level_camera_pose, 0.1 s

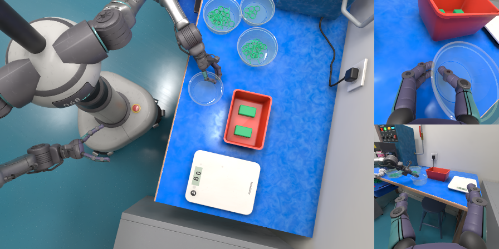R -231 898 72, 97 7 23, 23 -11 -97, 83, tips 0 -50 96, 8 49 97, -8 49 97. L 101 1020 295, 51 62 -59, -65 -18 -74, 6, tips 0 8 97, 8 -9 97, -8 -9 97. Camera 1056, 1 99 14, 100 -1 0
R442724268597507523523489403083t500500500i500500500m500500500 L525755324551562441435482426006t500500500i500500500m500500500

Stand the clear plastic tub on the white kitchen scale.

L525755324551562441435482426000t500495500i500506500m500506500
